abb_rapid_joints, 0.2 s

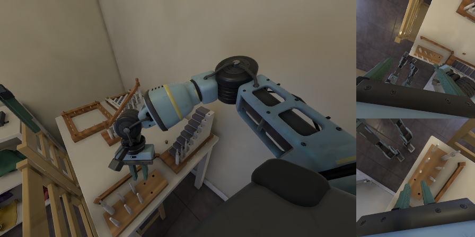R joints 129 17 -114 99 -62 67 99, 420 -27 184, -23 11 -97, 47 88 -1, 26. L joints 144 37 -88 99 -62 106 -86, 440 176 451, 0 0 -100, 47 -88 -1, 110. Torso joints 433. Base. Head -29 38. Camera 175 -42 606, 69 -39 -62, -49 -87 0
T_ROB_R: MoveAbsJ [128.6,17.4,-113.8,99.3,-62.4,66.7,99.1], vmax, fine, tool0;
T_ROB_R: g_MoveTo 26.1;
T_ROB_L: MoveAbsJ [144.2,37.5,-87.6,99.2,-61.9,106.2,-86.0], vmax, fine, tool0;
T_ROB_L: g_MoveTo 110.0;
Set_torso [432.6];
Set_base [0.0,0.0,0.0];
Set_head [-29.3,38.0];

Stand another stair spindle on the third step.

T_ROB_R: MoveAbsJ [126.8,13.9,-114.3,98.6,-63.9,64.2,101.7], vmax, fine, tool0;
T_ROB_L: MoveAbsJ [144.2,37.4,-87.6,99.1,-61.9,106.3,-85.9], vmax, fine, tool0;
Set_base [0.0,0.1,0.0];
